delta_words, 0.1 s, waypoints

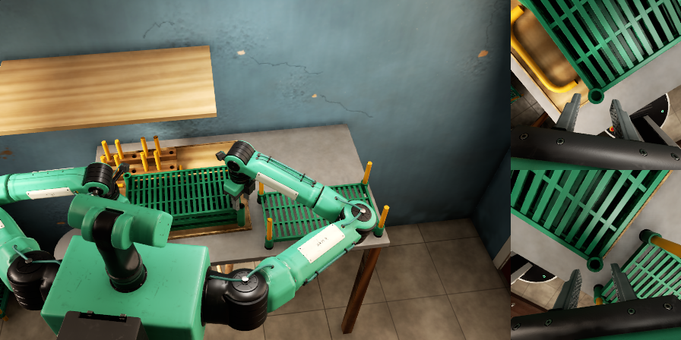R -48 1229 951, 0 100 0, 60 0 80, 44. L -419 1229 897, 8 99 13, 80 1 -60, 44. Base. Camera 1363, 0 75 66, 100 0 0

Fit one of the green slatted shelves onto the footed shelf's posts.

R down 13 tipaway 0 L down 13 B500500500
